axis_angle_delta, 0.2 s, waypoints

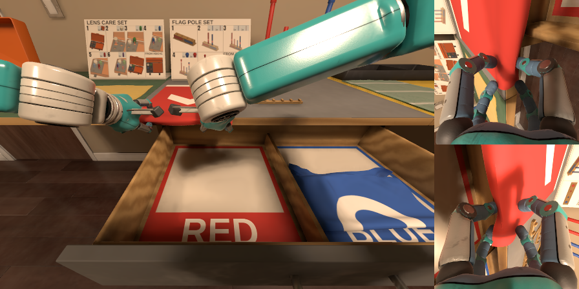R 543 3 819, 82 1 -57, 42 -70 58, 38, tips 0 -23 123, 29 0 123, 0 28 123, -27 0 123. L 541 213 820, 84 0 -54, -38 -70 -60, 38, tips 0 24 123, 26 0 124, 0 -27 123, -26 0 123. Base. Head 0 36. Camera 165 0 1000, 81 0 -59, 0 -100 0

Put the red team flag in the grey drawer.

right position: -0.1 0.0 0.2; rotation: -0.02 1.00 -0.02 1.0; gripper: 2.9; thumb: 0.0 0.6 0.0; index: -0.4 0.0 0.0; middle: 0.0 -0.4 0.0; ring: 0.5 0.0 0.0
left position: -0.1 0.0 0.2; rotation: 0.04 1.00 -0.02 0.8; gripper: 2.9; thumb: 0.0 -0.6 0.0; index: -0.6 0.0 0.0; middle: 0.0 0.5 0.0; ring: 0.6 0.0 0.0
base: 0.0 0.0 0.0
head: -0.4 0.0
